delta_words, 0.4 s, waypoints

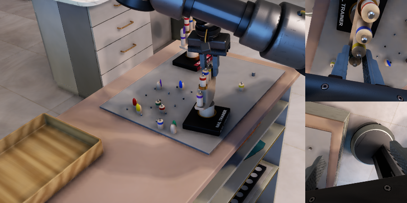R 550 448 1175, 0 100 0, 98 0 -21, 110. L 126 536 941, 6 99 10, -90 1 43, 23. Camera 708, -5 56 83, 100 8 0

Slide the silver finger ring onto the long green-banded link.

R right 1 L right 1 down 5 tipaway 0 open 10
